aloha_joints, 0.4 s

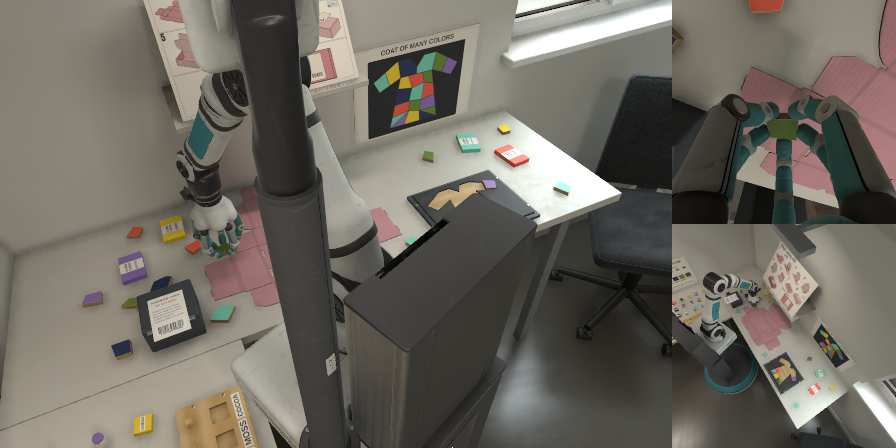R joints -2 20 119 1 41 138, 510 19 869, 0 1 -100, -73 -68 0, 28, tips 0 -22 147, 20 -7 146, 13 17 146, -13 18 146, -22 -7 146. Torso joints 619. Base. Camera -299 351 1688, 55 -48 -68, -69 -72 -6
[-0.034, 0.350, 2.085, 0.015, 0.707, 2.417, 0.18, 0.000, -0.022, 0.147, 0.020, -0.007, 0.146, 0.013, 0.017, 0.146, -0.013, 0.018, 0.146, -0.022, -0.007, 0.146, 0.619, 0.000, 0.000, 0.000]

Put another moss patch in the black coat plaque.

[0.251, 0.295, 2.248, -0.003, 0.596, 2.261, 0.08, 0.000, -0.019, 0.145, 0.017, -0.005, 0.144, 0.009, 0.014, 0.144, -0.009, 0.014, 0.144, -0.017, -0.005, 0.144, 0.619, 0.000, 0.000, 0.000]
